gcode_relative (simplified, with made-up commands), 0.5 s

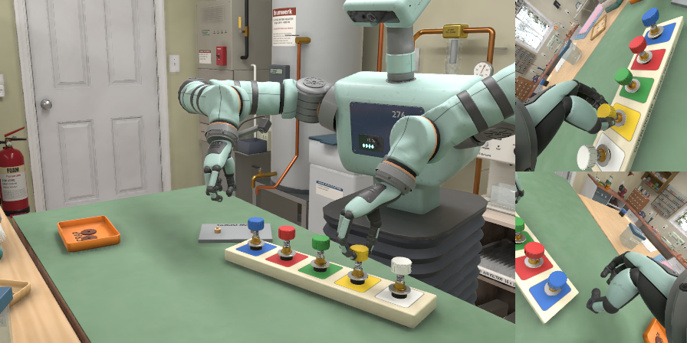R 536 -104 980, -5 17 -98, 96 29 0, 15, tips 14 20 91, 14 59 92, 5 37 62. L 498 171 942, -1 1 -100, -91 42 1, 20, tips 14 -23 104, 19 -56 105, 5 -56 105. Base. Camera 1191 576 1263, -72 -65 -23, -67 74 0

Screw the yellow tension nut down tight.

T1 G91 G1 X-0.3 Y-0.1 Z0.1 A0.0 B0.0 C0.0 S15.6
T2 G91 G1 X0.3 Y-0.5 Z0.0 A-0.3 B-0.1 C-43.7 S5.4
T2 M100 (thumb) -1.2 0.6 0.0
